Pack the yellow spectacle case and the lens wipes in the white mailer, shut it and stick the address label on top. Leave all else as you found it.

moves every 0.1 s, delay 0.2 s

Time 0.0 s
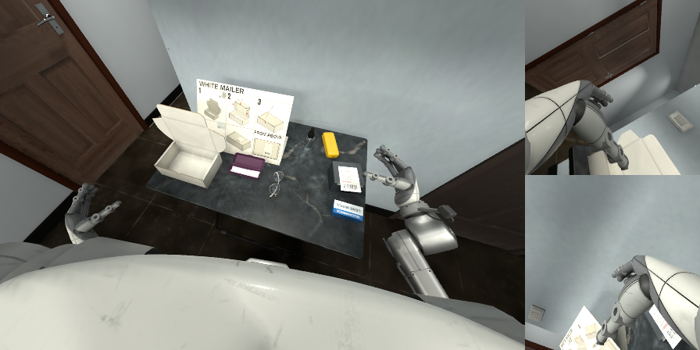C558 R583612332424490564564507577104t509490633i525612635m507613635r489613631e607624194 L371629311544483588590504456104t509510633i525388635m507387635r489387631e409616183

hold
R499504507497503498500t500503501i500499501m500499500r500499500
R498510519491507495500t500507502i500496501m500498500r500498500
R496514527488510494500t500501500i500499500m500499500r500498500
R496515529487511493500t500507501i500498500m500497500r500497500
R496515529486511492500t500499499i500505499m500498500r500499500
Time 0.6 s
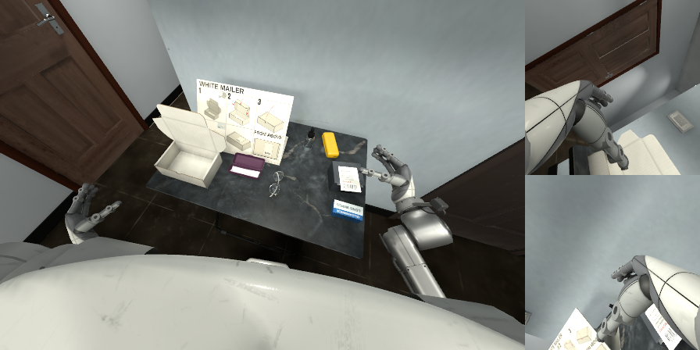C558 R583616339429501571570511570098t509495634i525606637m507611635r489611631e605628200 L371629311544483588590504456104t509510633i525388635m507387635r489387631e409616183

R496515529486511492500t499500500i500505499m500499500r500498500
R496515529487511492500t500507501i500501500m500497500e492512540
R496515529487512493500t500500499i500503499m500498500e492510543
R495515529486512493500t500499499i500499499m500497500r500498500e490509545
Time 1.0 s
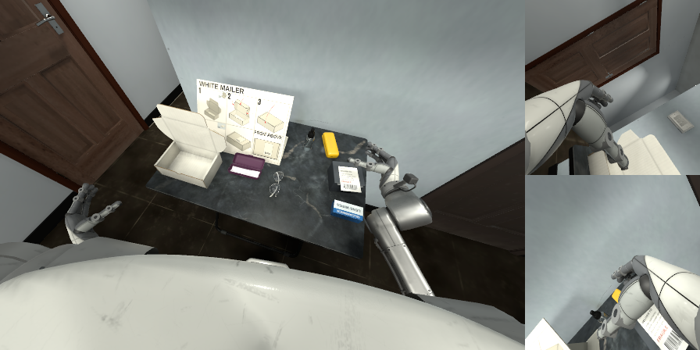C558 R582624351443523579582515555096t510497635i525609636m507609635r489609631e601634215 L371629311544483588590504456104t509510633i525388635m507387635r489387631e409616183

R495515530486511492500i500499499r500498500
R496515530486510492500t500501500i500496500m500498500r500497500
R496515530486511493500t500507501i500498501m500498500r500497500
R495516530487511493500t500514501i500495501m500496500
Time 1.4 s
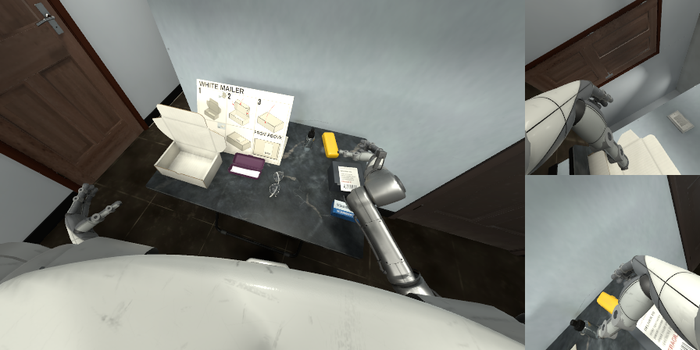C558 R581631364459544580591515538093t510497634i524606635m507606635r489606631e596637234 L371629311544483588590504456104t509510633i525388635m507387635r489387631e409616182

R495515530487511492500t500500499i500498500m500498500e480498551
R496515530486511492500t500497499i500499499m500498500r500498500e481494552 L500499499
R496515531486512493500t499498499i500503499r500497500e479492552
R495516531486511493500t500507500i500499500m500497500
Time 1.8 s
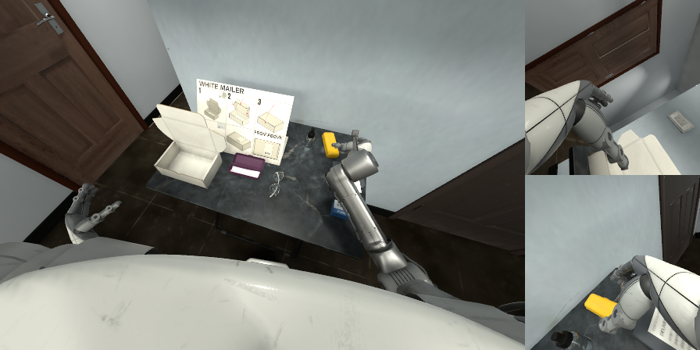C558 R580639377478562575597510520085t511502634i524603636m506603635r489604631e587637255 L371629311544483588590504456104t509510633i525388635m507387635r489387631e410616182

R495515530487511492500t500500501i500498500m500498500
R495515530487511493500t500501500i500499500m500499500r500498500e481479551
R495515530487511493500t500497500i500497500m500499500e486473552
R498511522490508494500r500499500e489477540
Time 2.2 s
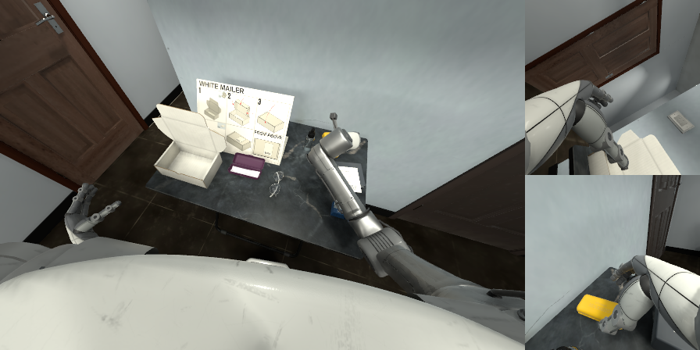C558 R579647390497577563600502502082t511504634i524602636m506601635r489601631e578630276 L371629311544483588590504456104t509510633i525388635m507387635r489387631e410616182

R500504510495504497500
hold
hold
hold
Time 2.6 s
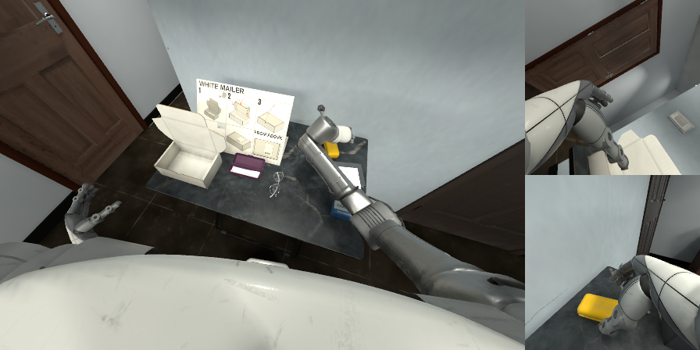C558 R578650395506583556600497495081t511502634i524600636m506600635r489600631e575625286 L371629311544483588590503456104t509510633i525388635m507387635r489387631e410616182

hold
R503512502500500499500t500501500i500499500m500498500r500498500
R506523505500501498500t500502500m500499500r500496500
R506527506500501498500t500515500i500492500m500495500r500497500
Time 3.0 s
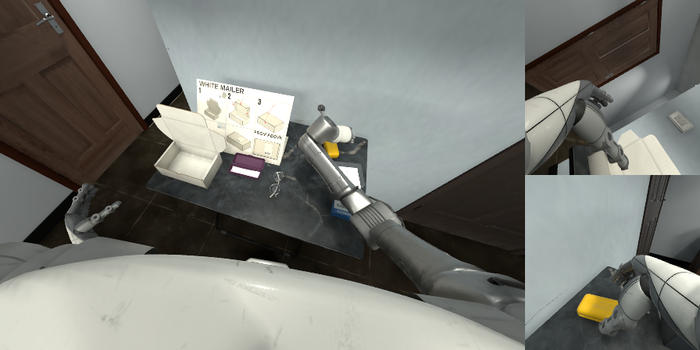C558 R579652396506583556600496495081t511503634i524599636m506599635r489600631e575625287 L371629311544483588590504456104t509510633i525388635m507387635r489387631e410616182

R505524507500501498500t500501500i500498500m500497500r500498500
R504521506t500501500i500498500m500497500r500498500
R502518505501500499500t500503500i500498500m500498500r500495500
R501516505t500499500i501500500m500499500r500499500
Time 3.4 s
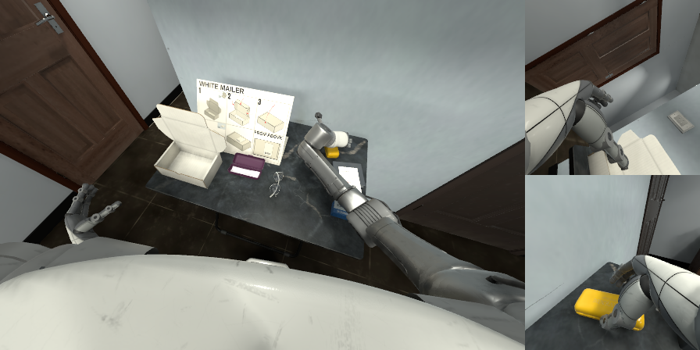C558 R581663399509583555600493493072t512508634i524595636m506595635r489596631e572624288 L371629311544483588590504456104t509510633i525388635m507387635r489387631e410616182

R501514505t500501500i500497500m500496500r500497500
R501508503t501503500i500495500m500493500r500494500
Rt501508500i500491500m500490500r500491500
Rt502509500i500490500m500489500r500490500
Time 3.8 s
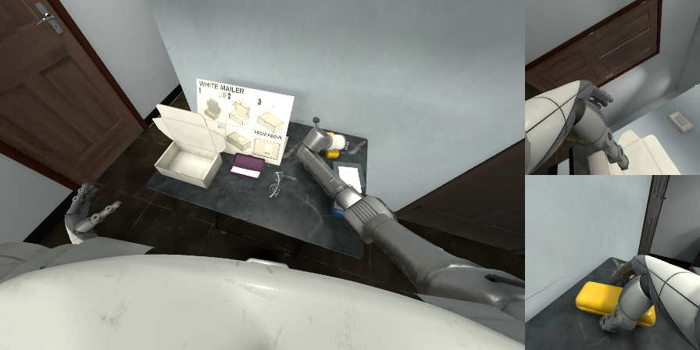C558 R581669402510582556599493493065t512510634i525591636m506591635r489591631e570623290 L371629311544483588590504456104t509510633i525388635m507387635r489387631e410616182

Rt502509500i500489500m500489500r500490500
Rt500505499i500497499m500499499r500496500
Rt501521496i499492498m500497498r500498500
Rt503536491i499485497m500494498r500496499
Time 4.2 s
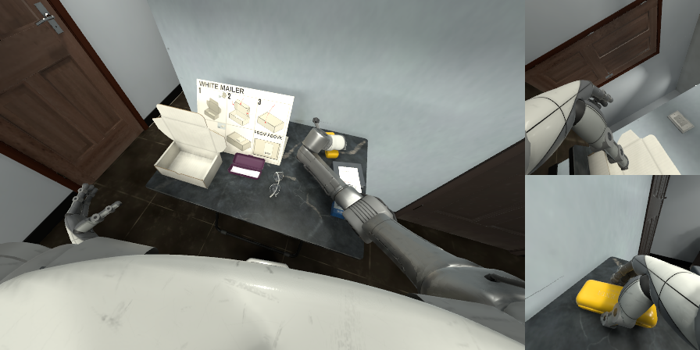C558 R581669402510582556600493493052t513514635i525582636m506582636r489581632e570623290 L371629311544483588590504456104t509510633i525388635m507387635r489387631e410616182

Rt503538490i499481496m500490498
Rt503539489i498477495m500486497r500494499
Rt503538489i498476495
Rt503538489i498477495
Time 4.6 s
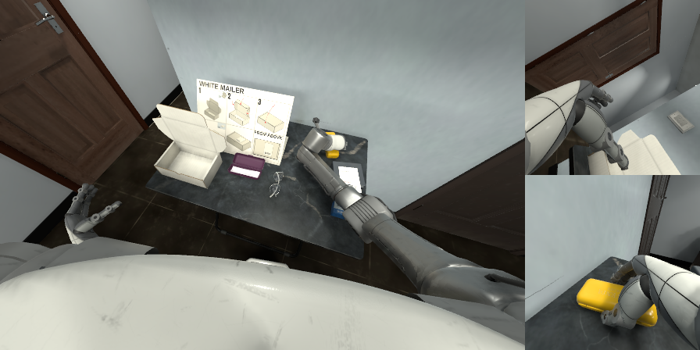C558 R581669402510582556600493493049t513518634i525583635m506583635r489583631e570623290 L371629311544483588590504456104t509510633i525388635m507387635r489387631e410616182

Rt503539489
Rt503539488
Rt503539488
R500499498t503539488r500494499
Rt503539489
R501499498t503539489
Rt503539489
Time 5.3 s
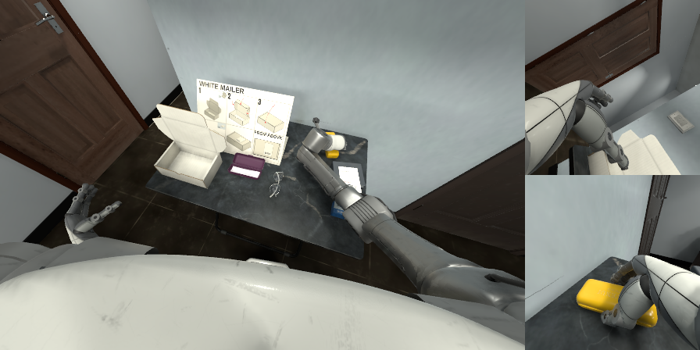C558 R581669401510582556600493493049t513517634i525582635m507583635r489582631e570623290 L371629311544483588590504456104t509510633i525388635m507387635r489387631e410616182

Rt503539489
Rt503539489
R501494499t503539489
R501484498t503539489
R500473495t503539489e510499499
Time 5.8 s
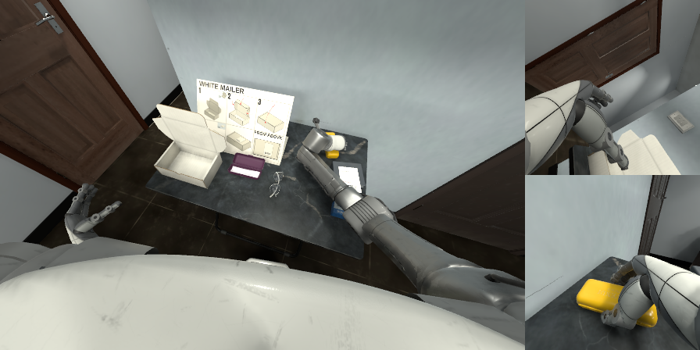C558 R581668401510582556600493493049t513517634i525582635m507582635r489582631e570623290 L371629311544483588590504456104t509510633i525388635m507387635r489387631e410616182

R500463492t503539489
R498459485500497500500t503539489
R494460476500492500500t503539489
R488465467500488500500t503539489
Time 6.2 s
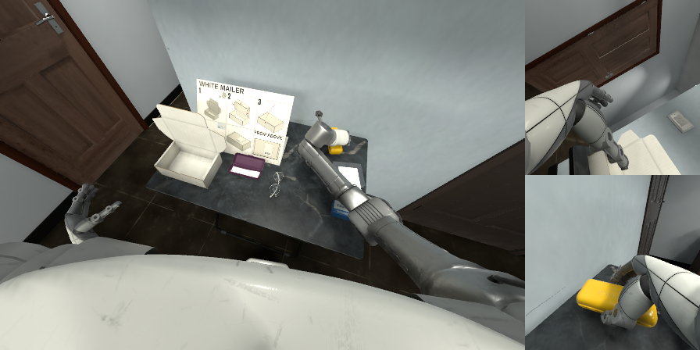C558 R581654398509582556600493495049t513517634i525582635m507582635r489582631e575624287 L371629311544483588590504456104t509510633i525388635m507387635r489387631e409616182

R482470462500484499500t503539489e522514468
R476476461500482499500t503539489e521513468
R471480462500482499500t503539489e516511471
R466484464500482500500t503539489e510510474
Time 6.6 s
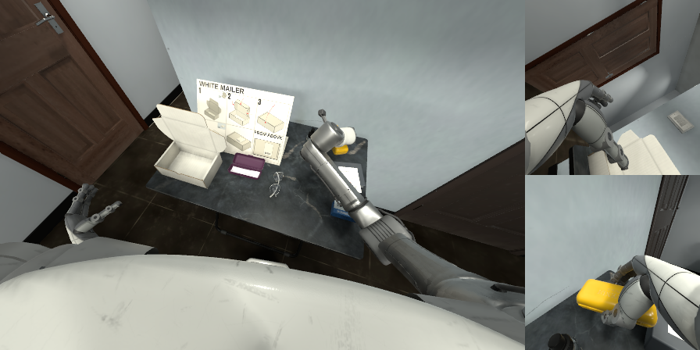C558 R573641383498582557598492516049t513517634i525582635m507582635r489582631e584630275 L371629311544483588590504456104t509510633i525388635m507387635r489387631e409616182

R462488467500482500500t503539489e506508478
R457493471500483500500t503539489e502507483
R455496475500483499500t503539489e499506487
R453498478500482499500t503539489e497505490
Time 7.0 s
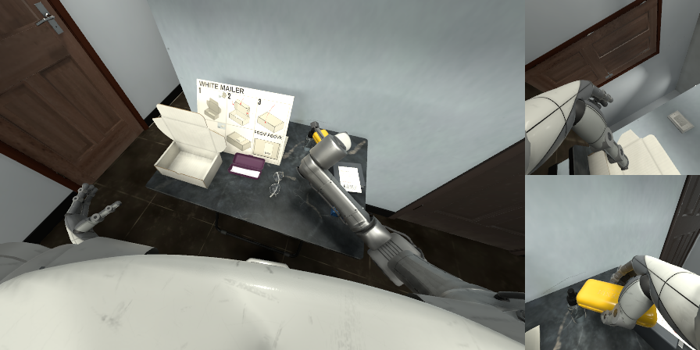C558 R557636370484582555591491540049t513517634i525582635m507582635r489582631e586633265 L371629311544483588590504456104t509510633i525388635m507387635r489387631e409616182

R451500480500481500500t503539489e497504493
R451502482500481500500t502539489e497503495
R450503483500481500500t502539489e496502498
R450503485500481500500t502539489e496501501
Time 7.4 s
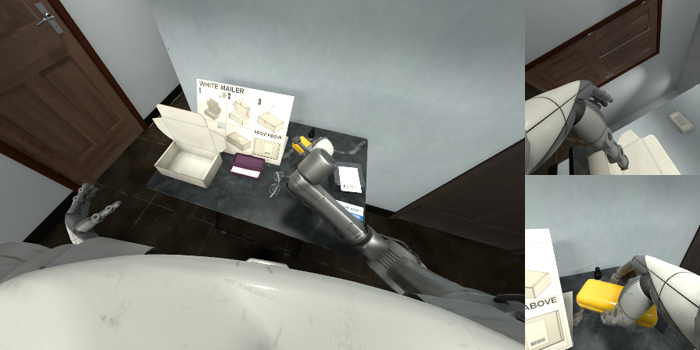C558 R536636361472582549578489562049t513517634i525582635m507582635r489582631e585635262 L371629311544483588590504456104t509510633i525388635m507387635r489387631e410616182

R450503486501481501500t502539489e495500503
R450503486501481501500t502539489e495500505
R451503486500480500500t502539489e494499507
R452503487500480500500t502539488e494498510
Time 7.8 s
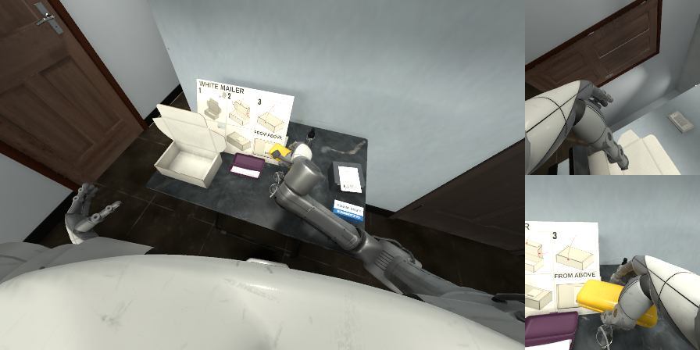C558 R514638355460582541558488580049t513517634i525582635m507582635r489582631e582635264 L371629311544483588590504456104t509510633i525388635m507387635r489387631e410616182

R452502487500480500500t502539488e493497512
R451502486500480500500t502539489e492496513
R450502485500481500500t502539489e490495515
R450503485500481500500t502539489e487495516
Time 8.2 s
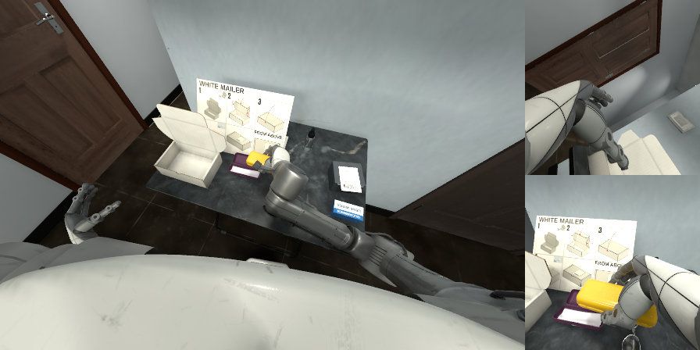C558 R494639350452583528533487593049t513517634i525582635m507582635r489582631e579634268 L371629311544483588590504456104t509510633i525388635m507387635r489387631e410616182

R449503485500482500500t502539488e484496516
R461502488500486500500t502539488e487496513
R480500493t502539489e494498507
R496499497500498501500t502539489
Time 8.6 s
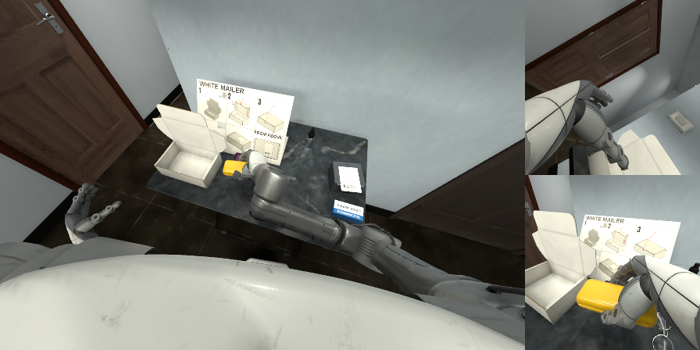C558 R474641344447583517510487599049t513517634i525582635m507582635r489582631e573633274 L372629311544483588590503456104t509510633i525388635m507387635r489387631e410616182

Rt502539488
R501499499t502539488
Rt502539489 B499502499
Rt502539489 B497508497
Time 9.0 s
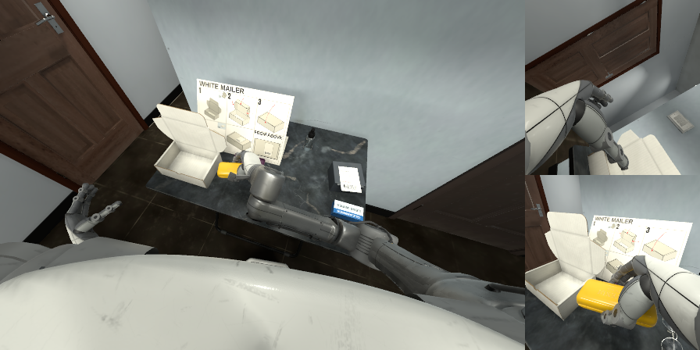C558 R472641343446583516509487599049t513517634i525582635m507582635r489582631e573632275 L372629311544483588590504456104t509510633i525388635m507387635r489387631e410616182

Rt502539488 B494518493
Rt502539488i499478495 B492528490
Rt502539489 B489536486
Rt502539488 B486544483
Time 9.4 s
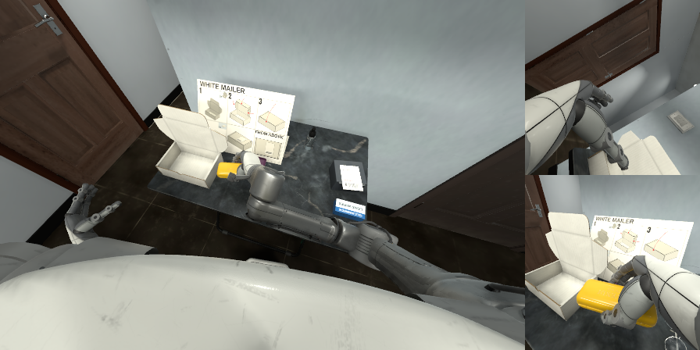C558 R472641343446583515509487599049t513517634i525582635m507582635r489582631e571632275 L371629311544483588590504456104t509510633i525388635m507387635r489387631e408616182

Rt501539489 B484551480
Rt501538489i498479495 B483557478
Rt501538489 B481562477
Rt501538489 B480566476
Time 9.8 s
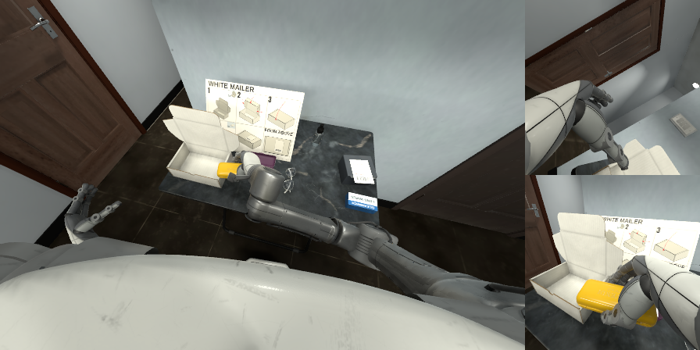C558 R472641343446583516509487599049t513517634i526582635m507582635r489582631e572632275 L371629311544483588590504456104t509510633i525388635m507387635r489387631e409616182

Rt501538489 B479568474
Rt501538489 B480568474
Rt501538489 B480567475
Rt501538489 B481564476
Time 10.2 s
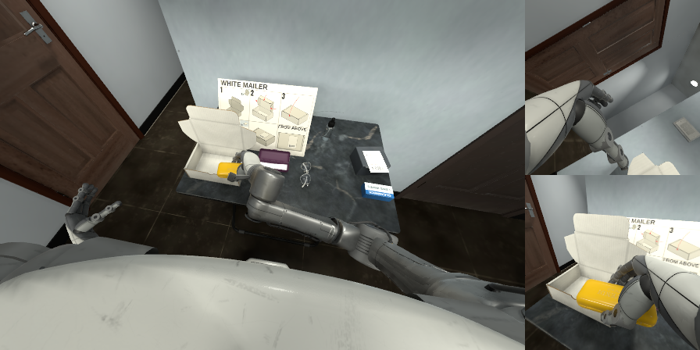C558 R472641343446583516509487599049t513517634i526582635m507582635r489582631e573632275 L372629311544483588590503456104t509510633i525388635m507387635r489387631e410616182

Rt501538489 B481560477
Rt501538489 B483555479
Rt501538489 B485548481
Rt501538489 B487541484
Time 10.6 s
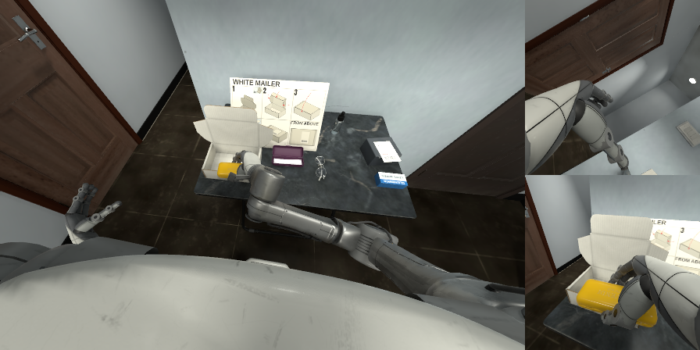C558 R473641343446583516509487599049t513517634i526582635m507582635r489582631e574633275 L372629311544483588590503456104t509510633i525388635m507387635r489387631e411616182

Rt501538489 B489533488
Rt501538489 B493524491
Rt501538489 B496514494
Rt501538489
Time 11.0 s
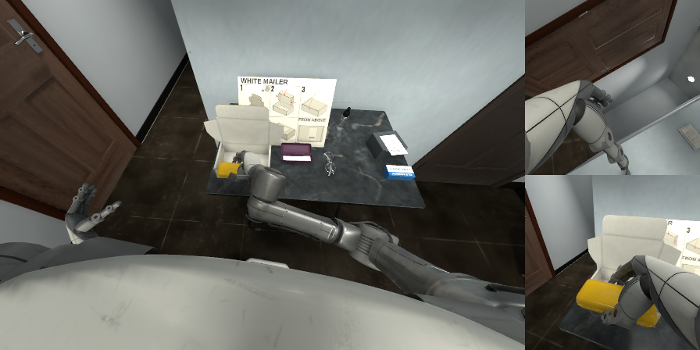C558 R473641343446583516509487599049t513517634i526582635m507582635r489582631e574633275 L372629311544483588590503456104t509510633i525388635m507387635r489387631e411616182

Rt501538489
Rt501538489
Rt501538489
Rt501538489
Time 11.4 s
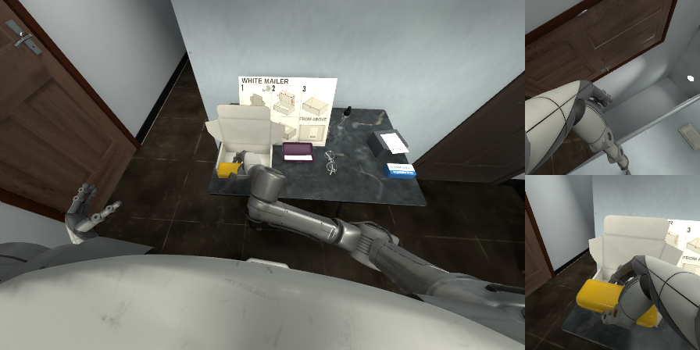C558 R472641343446583516509487599049t513517634i526582635m507582635r489582631e573632275 L372629311544483588590504456104t509510633i525388635m507387635r489387631e410616182

Rt501538489
Rt501538489r501493498
Rt501538489
Rt501538489
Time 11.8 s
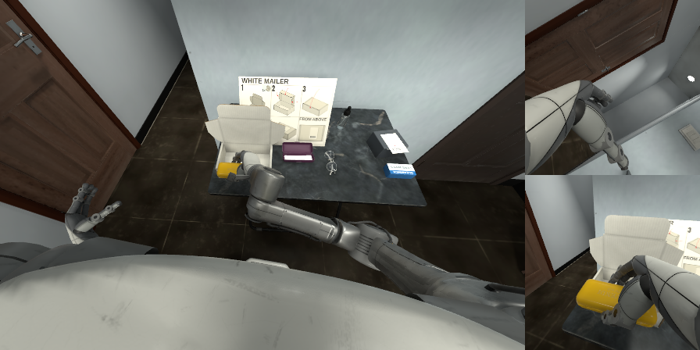C558 R472641343446583515509487599049t513517634i526582635m507582635r489582631e573632275 L372629311544483588590503456104t509510633i525388635m507387635r489387631e410616182

Rt501538489r500494499
Rt501538489
R504502514t501538489
R508506535t502538489
R510509548t502538489e503487522
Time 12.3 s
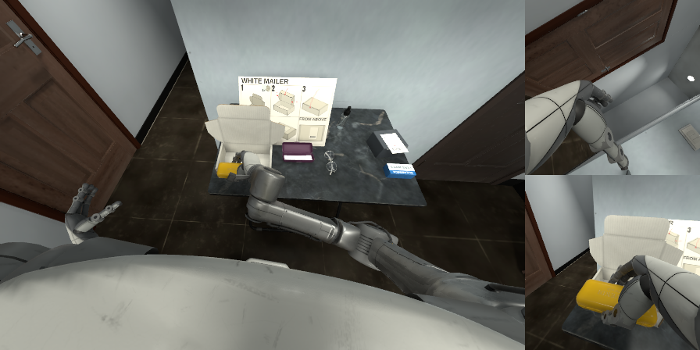C558 R472641344446583515509487599049t513517634i526582635m507582635r490582631e573632276 L372629311544483588590504456104t509510633i525388635m507387635r489387631e410616182

R510510550500501500500t502538489e502486523
R509514544t502538489e499488518
R508519536t502538489e496493511
R506524525t502538489e494498504
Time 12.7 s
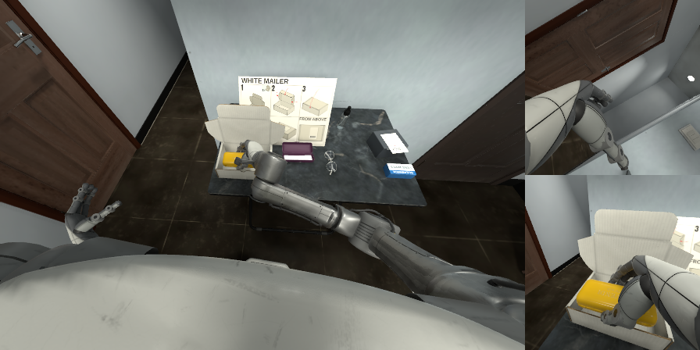C558 R476645363447583515509488599049t513517634i526582635m507582635r490582631e573626284 L372629311544483588590504456104t509510633i525388635m507387635r489387631e410616182

R503528515501501501500t502538489e493503498
R501530507t502538489
R501531502t502538489
R501527499t502538489
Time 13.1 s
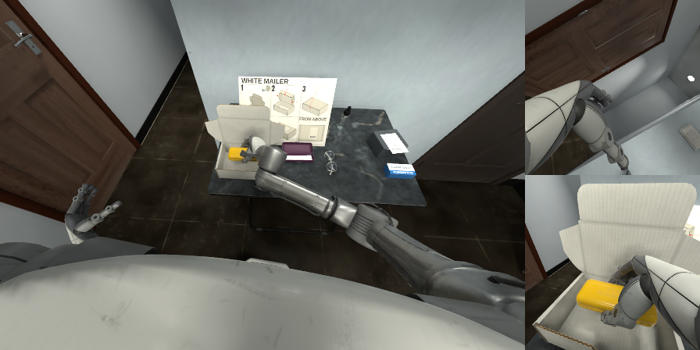C558 R477657373446583516509487599049t513517634i526582635m507582635r490582631e571627285 L372629311544483588590504456104t509510633i525388635m507387635r489387631e410616182

R501521499t501535491i498481496m499488497r500495499
R501512499t500516498i499491499m500495499r500498500
R501504499t500499500i501500500m501500500r500501500
Ri500501500m500501500
